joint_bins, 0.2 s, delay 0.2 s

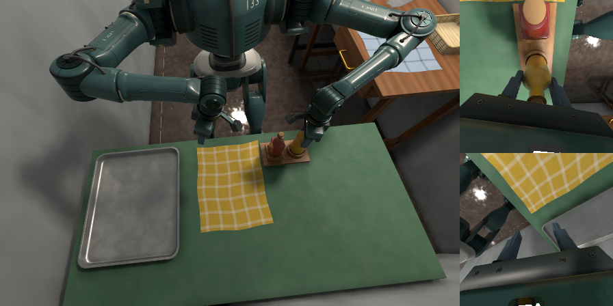R joints 99 29 -98 114 -81 96 15, 360 -113 214, -9 -22 -97, 93 -36 0, 64. L joints 90 60 -105 121 -97 77 -43, 376 236 128, -1 -1 -100, -97 26 1, 53. Torso joints 413. Base. Camera 714 -54 796, -42 2 -91, 11 99 -2

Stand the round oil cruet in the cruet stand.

128 128 128 128 128 128 128 148 124 127 126 126 124 124 128 102 128 128 128 128
